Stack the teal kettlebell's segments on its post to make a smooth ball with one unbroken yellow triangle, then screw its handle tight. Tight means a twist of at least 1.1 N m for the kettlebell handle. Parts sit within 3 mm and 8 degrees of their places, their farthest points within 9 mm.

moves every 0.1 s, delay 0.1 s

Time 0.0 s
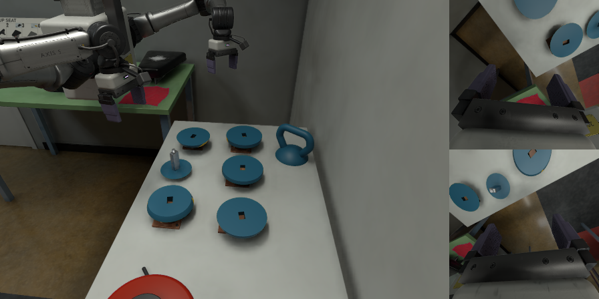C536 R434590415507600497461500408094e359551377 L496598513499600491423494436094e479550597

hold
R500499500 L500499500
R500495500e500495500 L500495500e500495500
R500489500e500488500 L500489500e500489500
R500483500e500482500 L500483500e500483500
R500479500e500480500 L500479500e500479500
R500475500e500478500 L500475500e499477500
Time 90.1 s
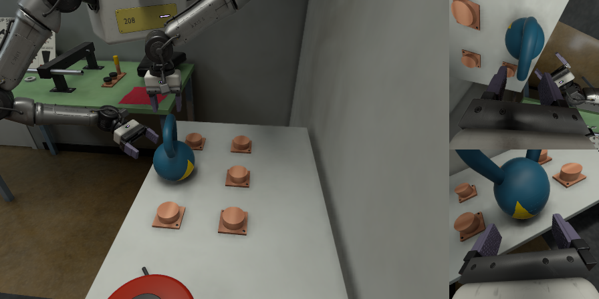C536 R428642451581538455452500412094e324590437 L456596440501600499400501495059e524510464

R495495503 L501491504
hold
hold
hold
hold
hold
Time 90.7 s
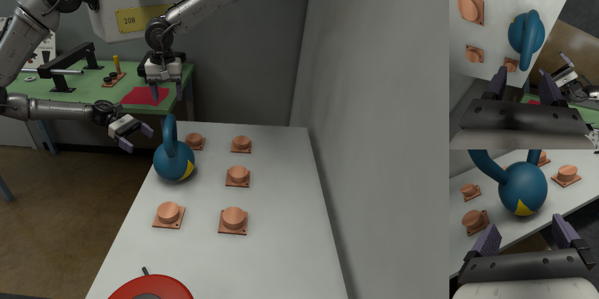C536 R426640452581537455452500412094e323589437 L456593441501600499400501495059e524508464

L500502500
hold
hold
hold
hold
hold
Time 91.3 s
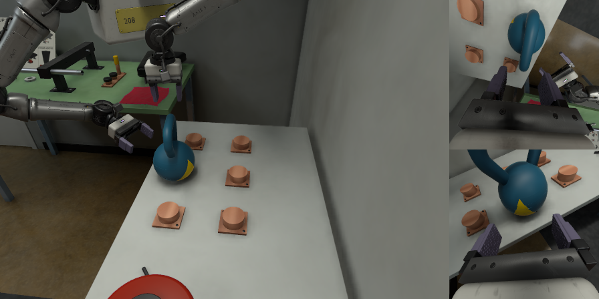C536 R426640452581537455452500412094e323589437 L456593441501600499400501495059e524509464

hold
hold
hold
hold
hold
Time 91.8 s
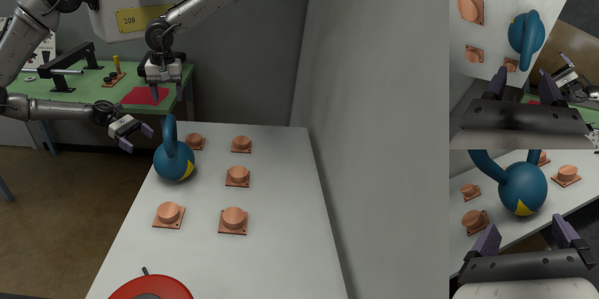C536 R426640452581537455452500412094e323589437 L456593441501600499400501495059e524509464

done
